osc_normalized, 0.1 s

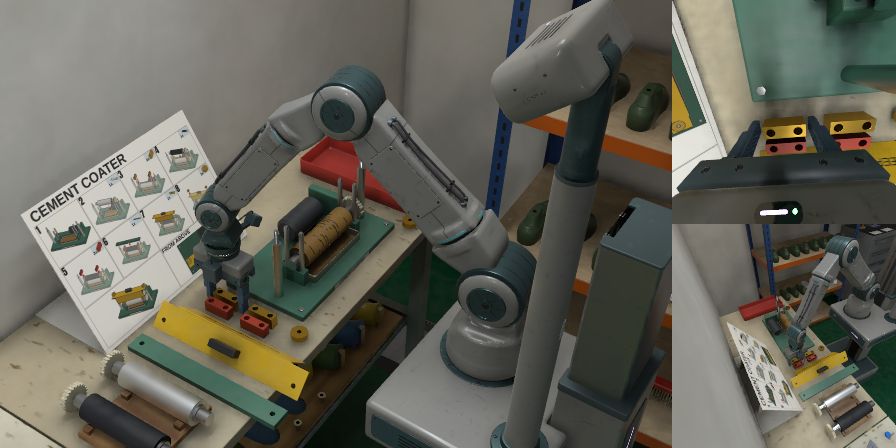R 558 124 16, 0 0 -100, -100 -5 0, 68. Base. Camera -352 1030 1208, 46 -64 -62, -81 -59 1

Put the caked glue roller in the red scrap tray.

[0.000, 0.000, 0.065, 0.000, 0.000, 0.000, -0.23, 0.000, 0.000, 0.000]
